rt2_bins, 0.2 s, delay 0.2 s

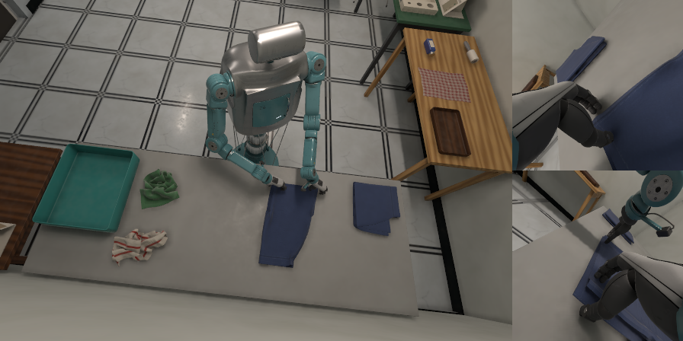R 415 -46 816, 3 4 -100, 55 84 5, 60, tips 15 9 124, 21 84 126, 4 84 125. L 527 172 817, -1 -2 -100, -57 -82 2, 49, tips 14 -15 124, 21 -79 125, 4 -79 125. Base. Camera 783 -407 2195, -34 19 -92, 36 93 6

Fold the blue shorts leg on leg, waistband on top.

0 129 129 129 128 128 128 176 128 138 126 128 122 127 128 124 127 128 127 129 126 130 128 141 128 127 128 128 129 128 128 128 128 128 128 128
